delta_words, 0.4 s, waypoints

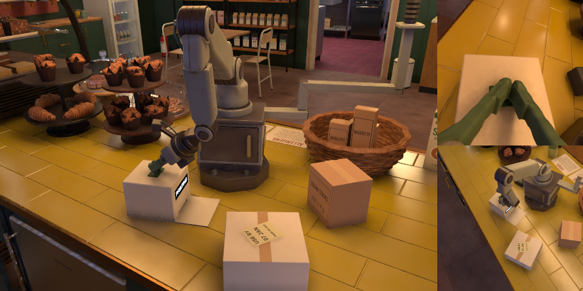R -185 485 909, -67 64 38, 49 0 87, 0. Camera 614, -1 43 90, 100 3 0

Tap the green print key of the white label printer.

R right 5 up 15 near 5 ccw 1
